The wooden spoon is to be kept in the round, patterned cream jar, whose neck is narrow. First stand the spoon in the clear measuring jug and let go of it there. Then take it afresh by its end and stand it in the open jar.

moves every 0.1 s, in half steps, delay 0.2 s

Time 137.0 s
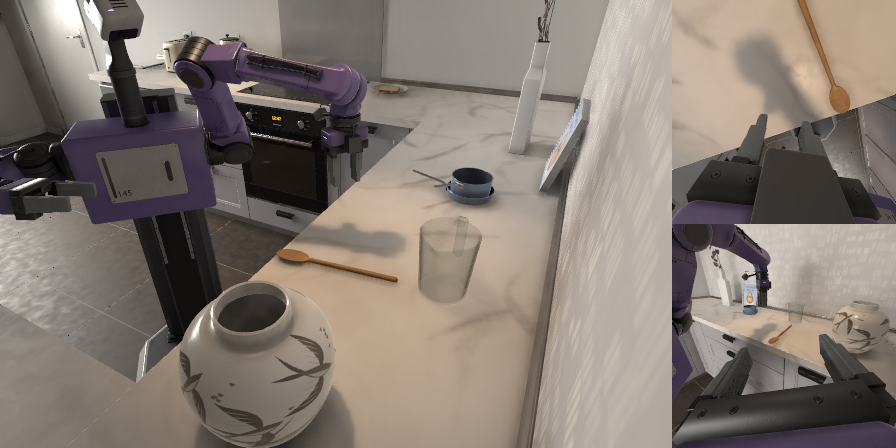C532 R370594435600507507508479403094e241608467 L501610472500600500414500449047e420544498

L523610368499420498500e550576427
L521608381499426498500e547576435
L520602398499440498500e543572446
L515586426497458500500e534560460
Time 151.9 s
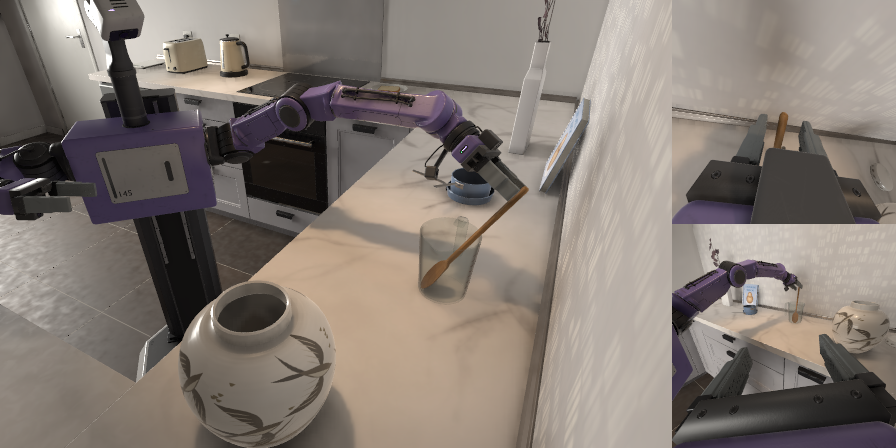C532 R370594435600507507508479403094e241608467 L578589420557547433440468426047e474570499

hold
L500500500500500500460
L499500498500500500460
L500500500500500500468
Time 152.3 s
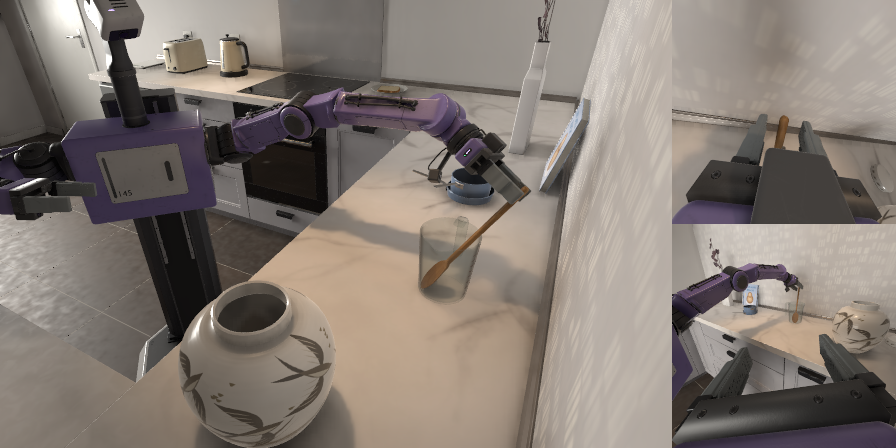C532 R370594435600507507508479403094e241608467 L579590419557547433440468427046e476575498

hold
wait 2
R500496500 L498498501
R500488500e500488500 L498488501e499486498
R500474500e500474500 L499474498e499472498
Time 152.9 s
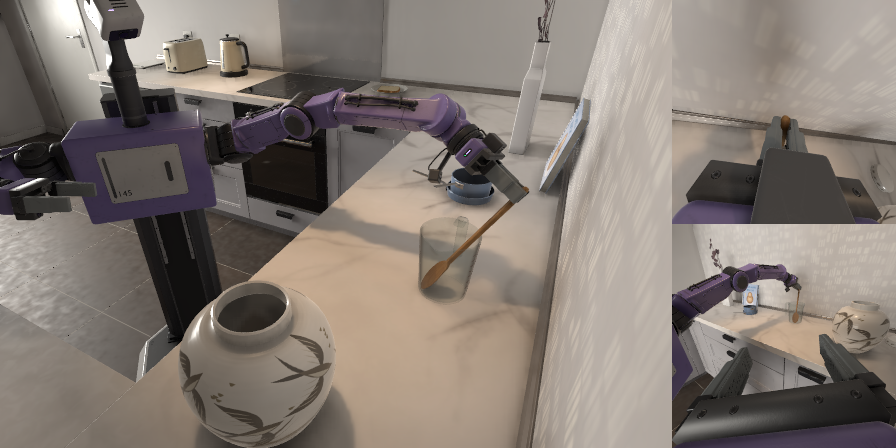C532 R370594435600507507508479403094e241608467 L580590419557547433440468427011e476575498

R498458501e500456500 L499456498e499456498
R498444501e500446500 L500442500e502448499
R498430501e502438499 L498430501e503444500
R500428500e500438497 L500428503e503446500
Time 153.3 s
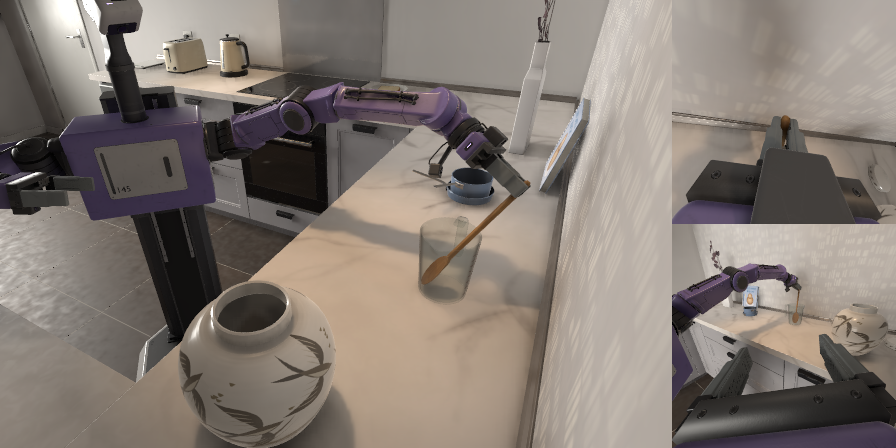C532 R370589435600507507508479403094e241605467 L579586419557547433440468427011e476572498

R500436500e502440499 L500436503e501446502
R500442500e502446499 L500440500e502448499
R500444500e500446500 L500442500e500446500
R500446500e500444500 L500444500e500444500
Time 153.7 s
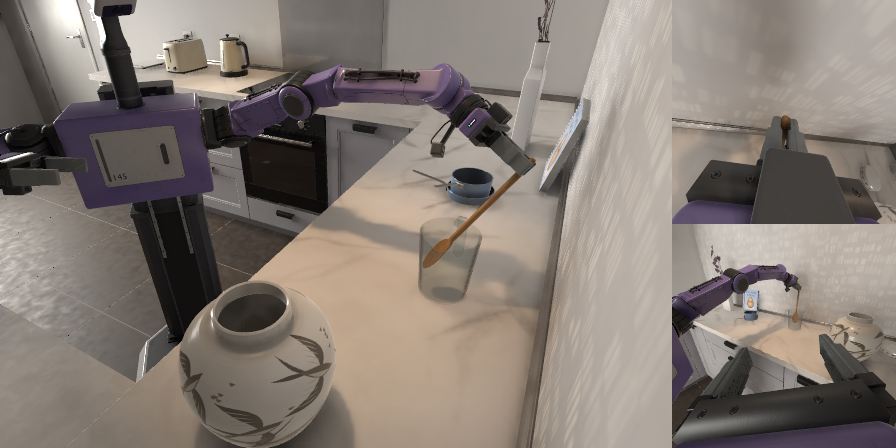C532 R370579435600507507508479403094e241595466 L579575419557547433440468427011e476563498

R500444500e500444500 L500444500e500442500
R498442501e500442500 L500442500e500442500
R498440501e500440500 L500440500e500442500
R500440500e500440500 L500440500e500440500
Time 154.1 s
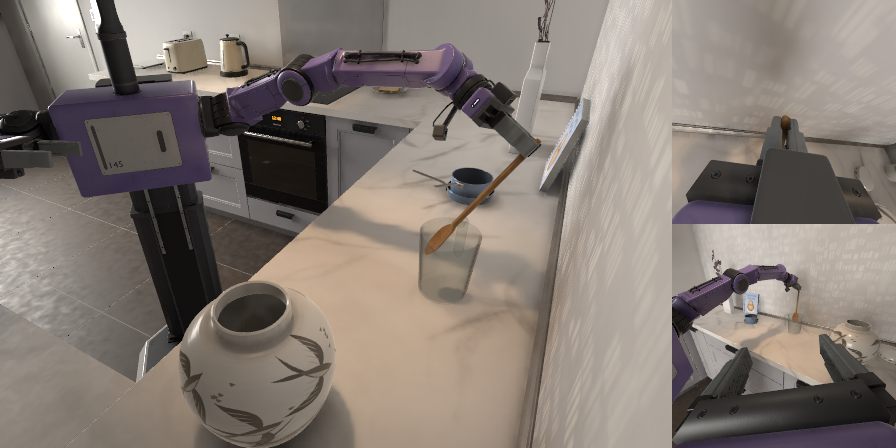C532 R370570435600507507508479403094e241586466 L579566419557547433440468427011e476554498

R500440500e500438500 L500440500e500438500
R500442500e500438500 L498440501e498436501
R500446500e498442501 L498446501e497438500
R498456501e498446504 L498456501e497438500
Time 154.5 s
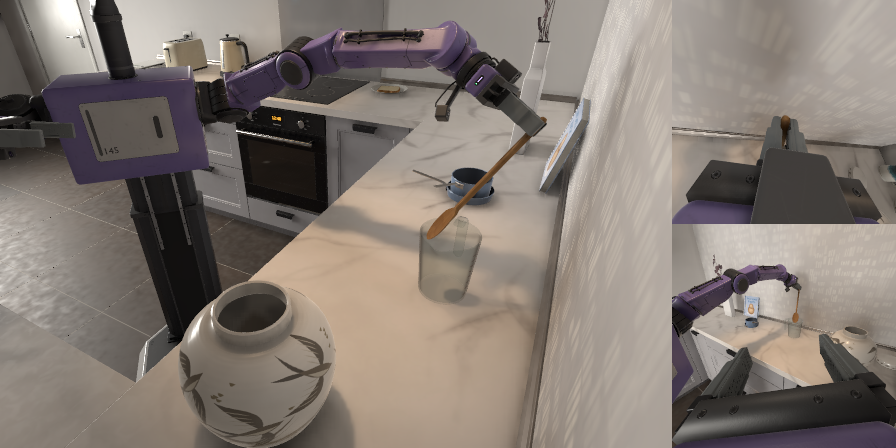C532 R370561435600507507508479403094e241577466 L580557419557547433440468427011e477545498

R498470501e500462503 L500472500e497456500
hold
hold
R502498499 L500498500
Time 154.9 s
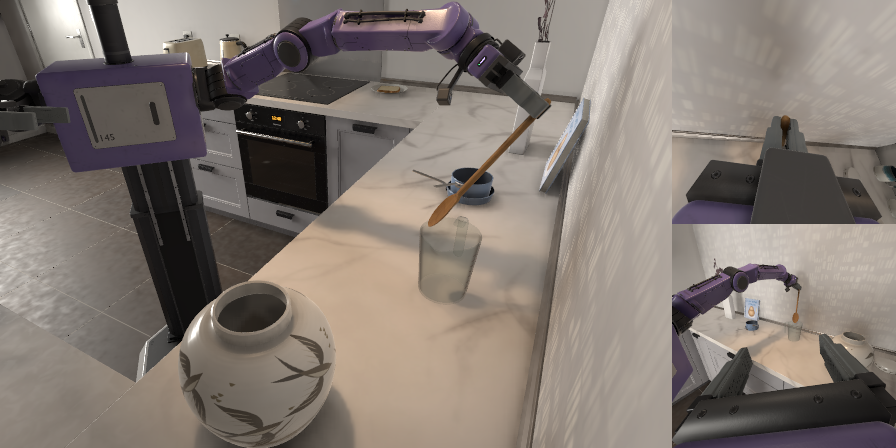C532 R370554435600507507508479403094e241569467 L579550419557547433440468427011e476536498

hold
hold
hold
L488492492499502498500
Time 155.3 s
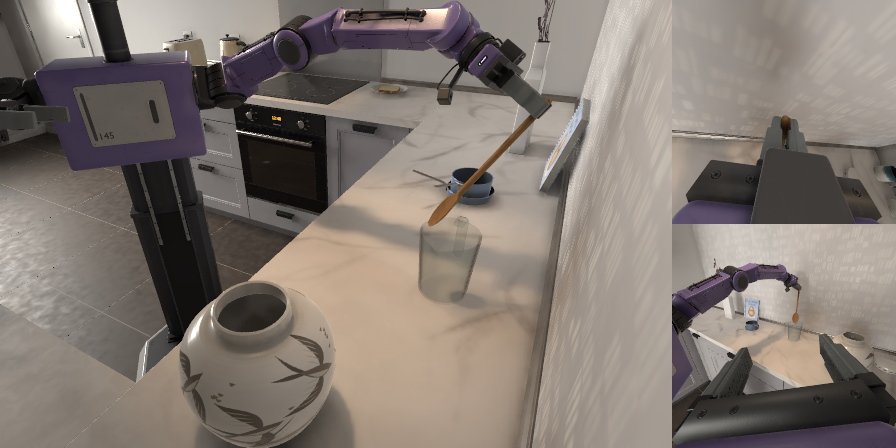C532 R370554435600507507508479403094e241568467 L580550419557547433440468427011e476535498

L474484483499504496500
L444472464498508491500
L416460446497512487500
L387450429496516483500
L371444422494520478500
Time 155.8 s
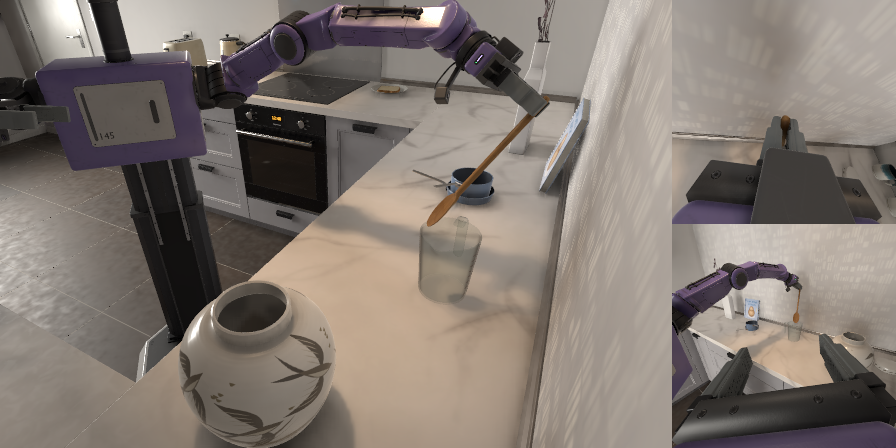C532 R370554435600507507508479403094e241568467 L577549417557545431438468428011e474531498

L361444417494522478500
L358446417493522480500e431440510
L357448415493520480500
L357450415493518480500
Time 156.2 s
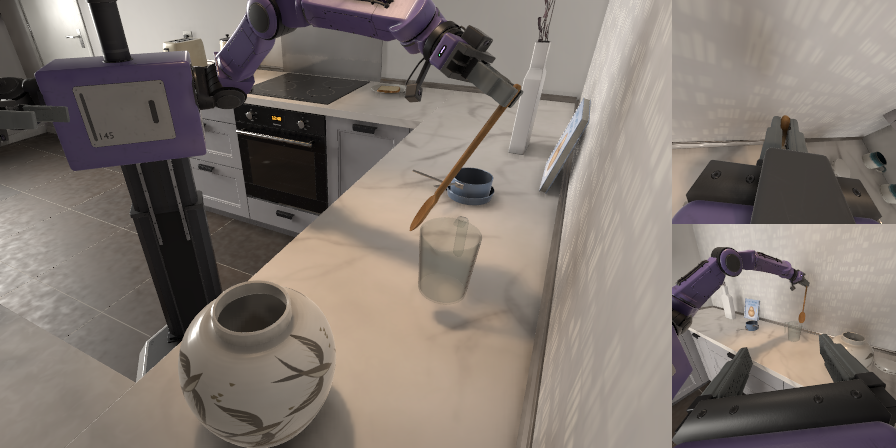C532 R370554435600507507508479403094e241568467 L558541405555537425429474435011e463518498

L354450415493518480500
L353452416493518480500
L354452418491518481500
L354452421491518481500
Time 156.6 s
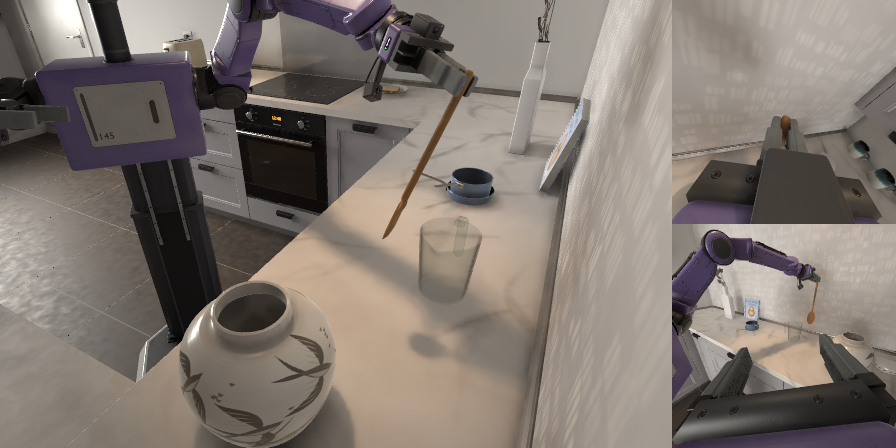C532 R370554435600507507508479403094e241568467 L536533391550528418420480444011e453511499

L354454421490518479500
L349456422490518479500
L348458423489516478500
L345460426487516479500
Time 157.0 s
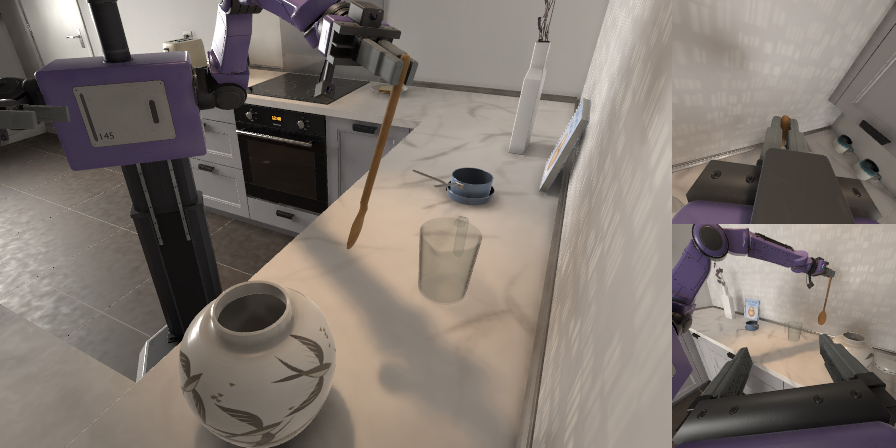C532 R370554435600507507508479403094e241568467 L513526379545519413413486452011e447508499

L346466427487516479500e483508480
L350470429489516481500
L366478434491514484500
L385490441492510488500
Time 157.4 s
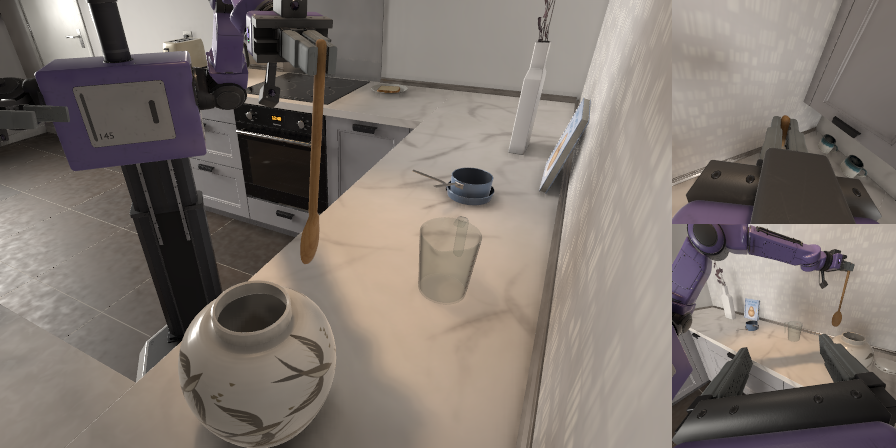C532 R370554435600507507508479403094e241568467 L489519367539509408408494460011e443508497

L414500453
L441506466497504497500
L467504481
hold
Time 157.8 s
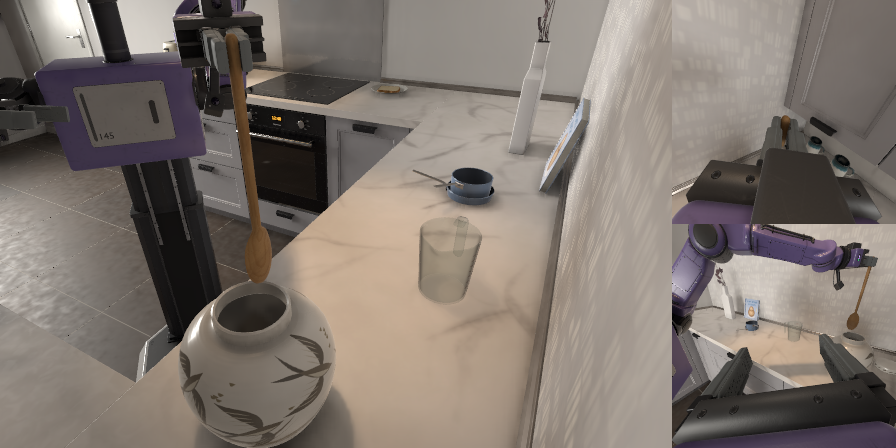C532 R370554435600507507508479403094e241568467 L470517357534502406406500466011e437511491

hold
hold
L498500501
L498500501499500498500
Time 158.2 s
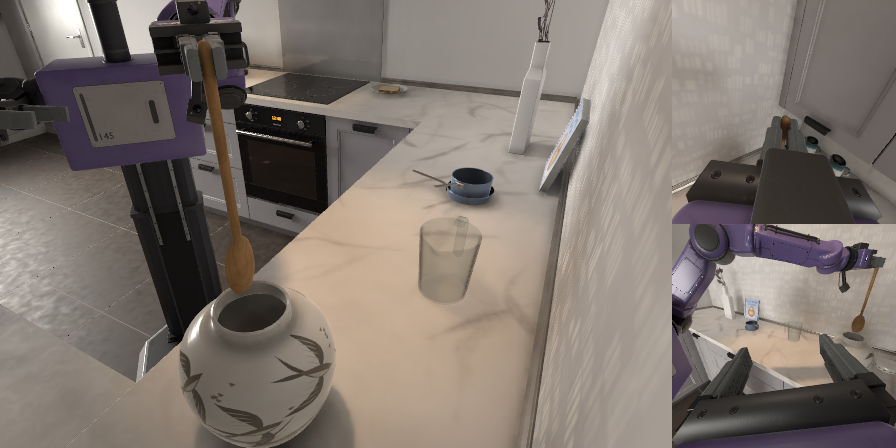C532 R370554435600507507508479403094e241568467 L466518354533502406406500467011e434512489

hold
hold
hold
hold
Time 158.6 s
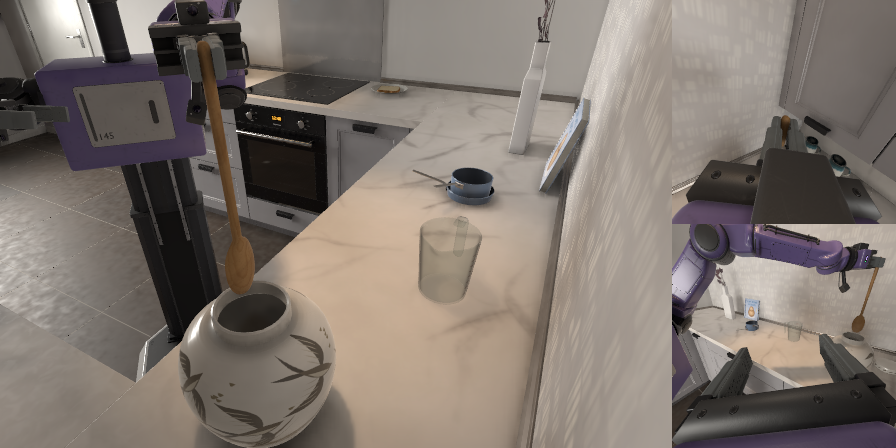C532 R370554435600507507508479403094e241568467 L466518354533501406406500467011e435512489

L502510499
L503526497
L505554490504500502500
L508578485507500502500
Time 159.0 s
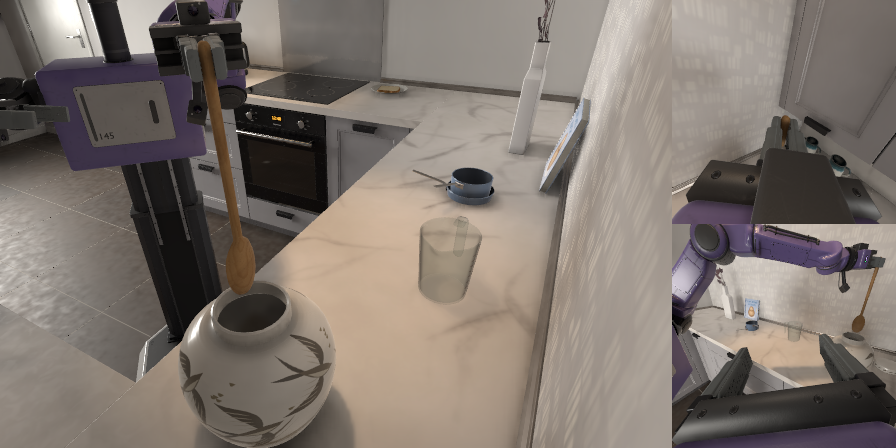C532 R370554435600507507508479403094e241568467 L466518355533501406406500467011e435512489

L512602474510500505500
R500500500 L515616463514500507500
L516626457517500507500
L516628454518500505500
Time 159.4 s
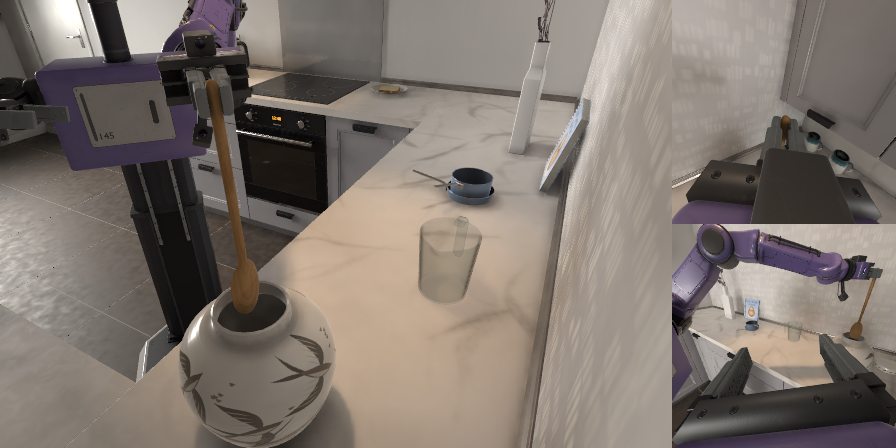C532 R370554435600507507508479403094e241568467 L467528353533504406406500467011e438515487

L514630458518500505500
L511630464518500505500
L508632472515500505500
L505628482512500505500
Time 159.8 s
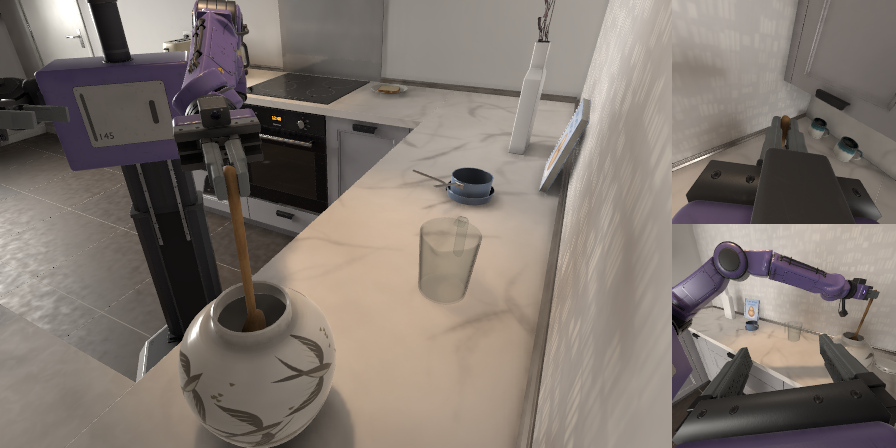C532 R370554435600507507508479403094e241568467 L470548346533514407406500467011e438525478

L503616492
L500596500504500502500
L498572504e530528495
L498548507
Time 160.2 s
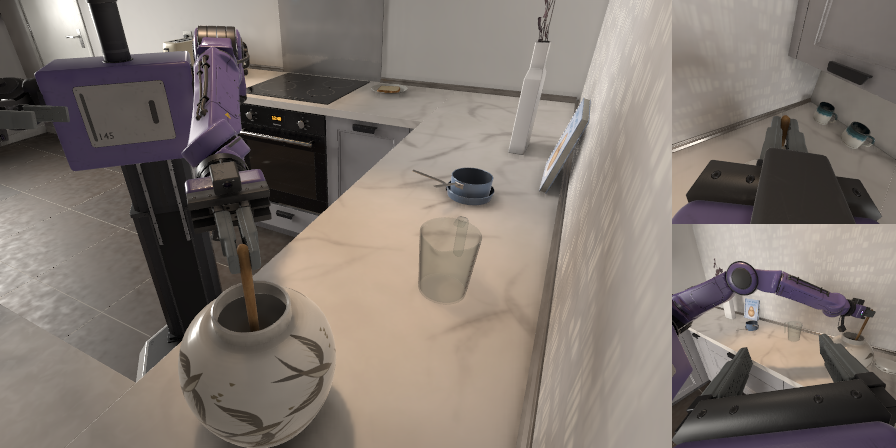C532 R370554435600507507508479403094e241568467 L471566342532521408406500467011e439535472

hold
hold
L498504501
hold
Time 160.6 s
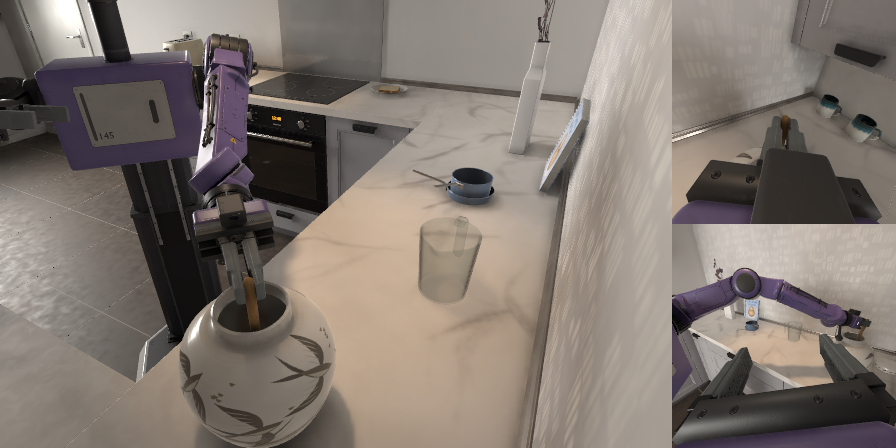C532 R370554435600507507508479403094e241568467 L471578342532522408406500467011e443539472

hold
hold
L500500500500500500536
hold
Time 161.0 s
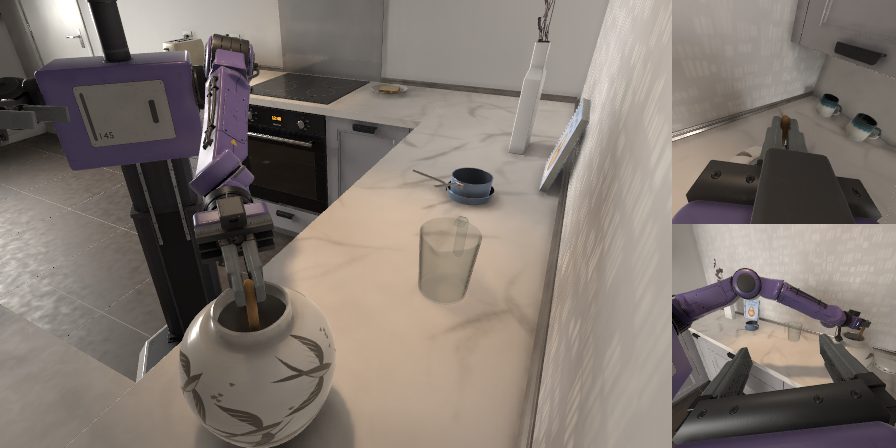C532 R370554435600507507508479403094e241568467 L471578342532522408406500467011e443539472

hold
hold
L500498503500500500509
L496496511
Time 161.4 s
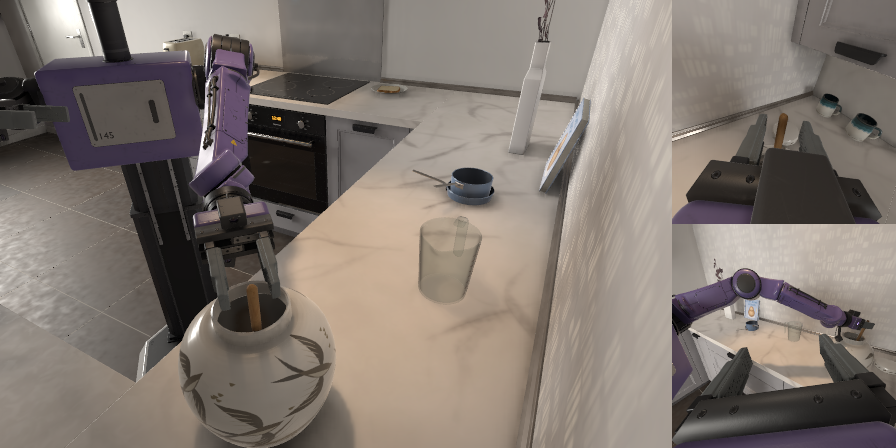C532 R370554435600507507508479403094e241568467 L471578342532522408406500467047e443539472

L493494525500500500510
L484486549
L477478574500500500509
L467468596
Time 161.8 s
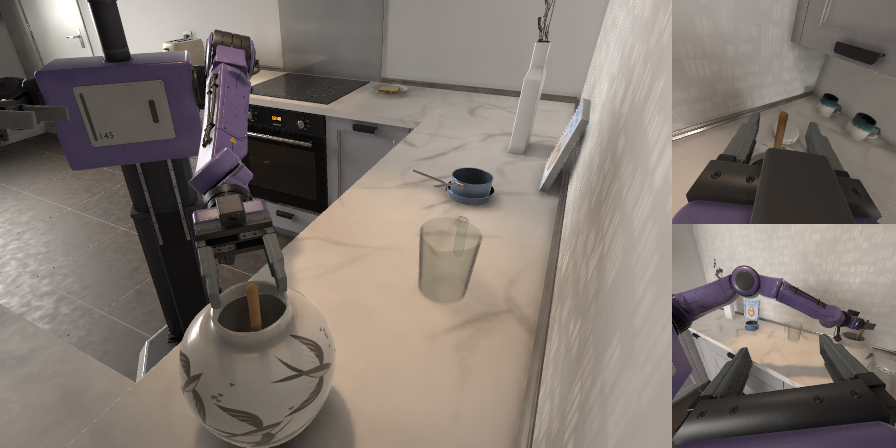C532 R370554435600507507508479403094e241568467 L470578344532522408406500467066e443537473

L463464607500500500509
L462464602
L467468590500500500510
L477476568
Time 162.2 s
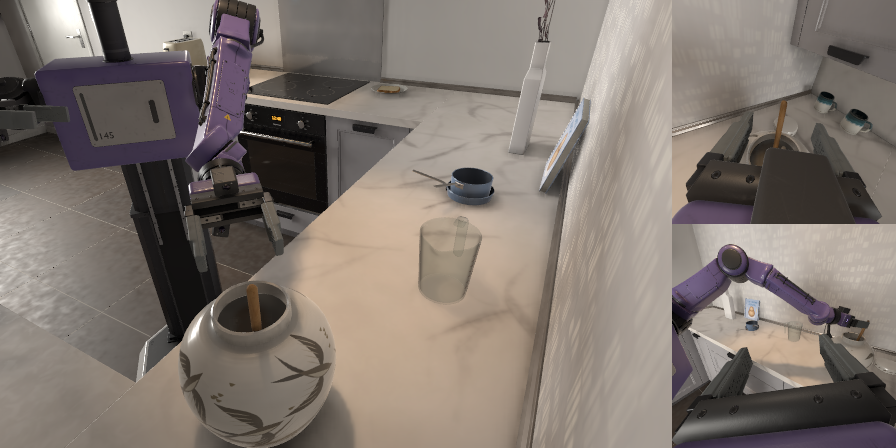C532 R370554435600507507508479403094e241568467 L465573358532522408406500467084e446524482

L485484547
L494492527
L498496513
hold
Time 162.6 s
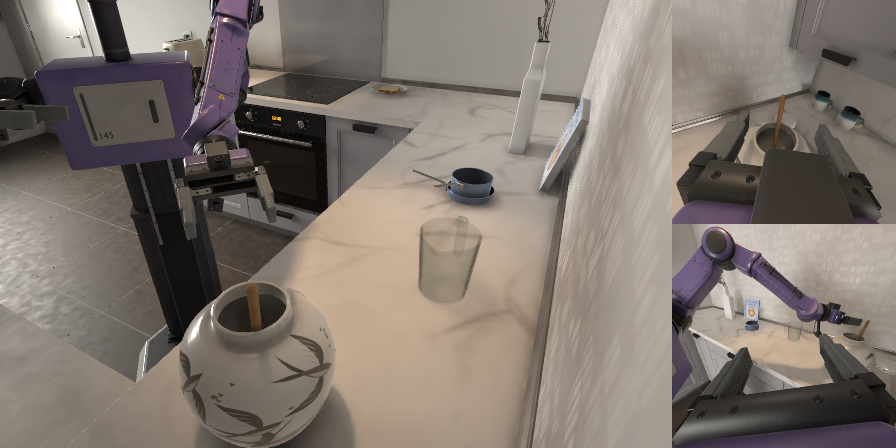C532 R370554435600507507508479403094e241568467 L461570369532522408406500467094e446514491

hold
hold
hold
hold
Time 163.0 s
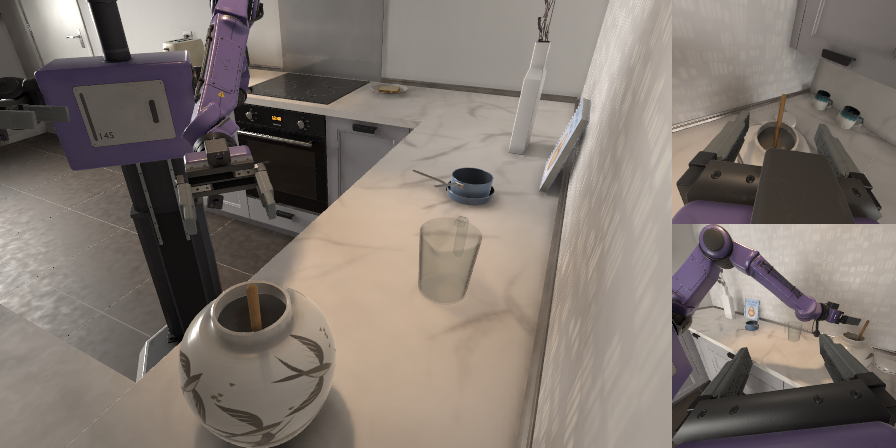C532 R370554435600507507508479403094e241568467 L461569370532522408406500467094e446513492

hold
hold
hold
hold
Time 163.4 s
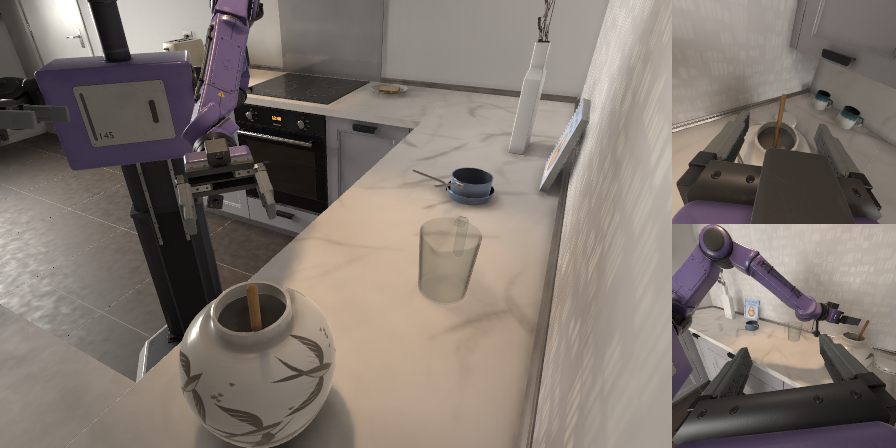C532 R370554435600507507508479403094e241568467 L461569370532522408406500467094e446513492

hold
hold
hold
hold
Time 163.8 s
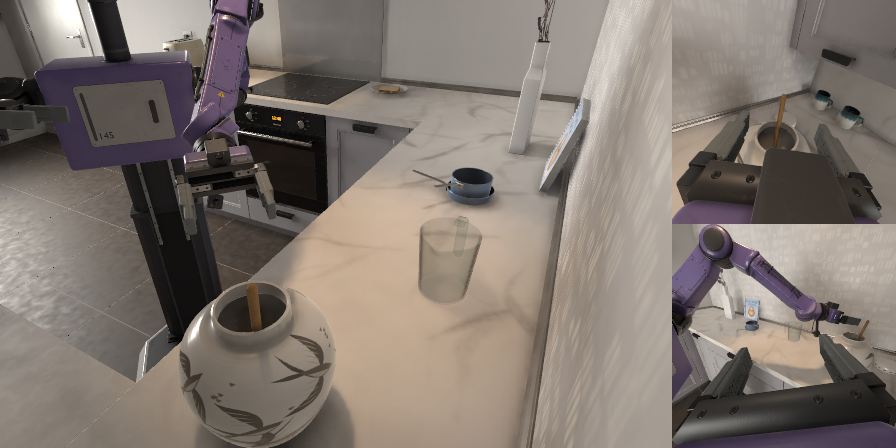C532 R370554435600507507508479403094e241568467 L461569370532522408406500467094e446513492

done
